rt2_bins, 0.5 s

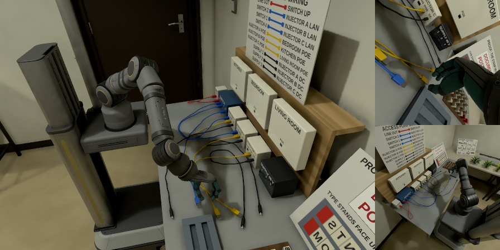R 360 -470 831, 0 -22 -97, 100 1 0, 20, tips 13 23 104, 20 56 105, 5 56 106. Base. Camera 263 -939 1455, 9 81 -58, 98 -16 -7

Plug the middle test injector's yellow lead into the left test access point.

0 128 128 128 128 128 128 192 128 128 128 128 128 128 128 128 128 143 128 128
